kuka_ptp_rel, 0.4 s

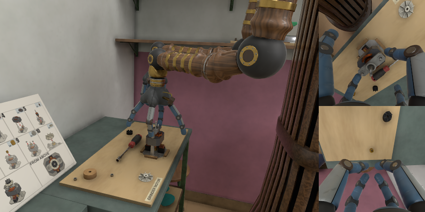R joints -18 1 28 93 -2 -88 34, 567 -332 151, 9 -4 -99, 71 -70 9, 29, tips 0 -25 179, 24 0 179, 0 24 179, -24 0 179. L joints -18 1 -19 89 0 -90 -52, 455 -36 124, 1 1 -100, -2 100 1, 98, tips 0 58 179, 119 0 175, 1 -59 179, -119 0 175. Torso joints 777. Base. Camera 199 815 471, 26 -93 -27, -96 -29 4

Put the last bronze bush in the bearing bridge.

R: PTP_REL {A1 1.29, A2 5.68, A3 -0.06, A4 -15.43, A5 -1.54, A6 5.56, A7 -0.47}
R: GRIP(29.9)
L: PTP_REL {A1 0.96, A2 -2.47, A3 0.94, A4 6.99, A5 -2.35, A6 -3.15, A7 4.99}
L: GRIP(101.4)
L: SET_index({index_x 17.1, index_y 0.0, index_z -11.8})
L: SET_ring({ring_x -16.6, ring_y 0.0, ring_z -11.8})
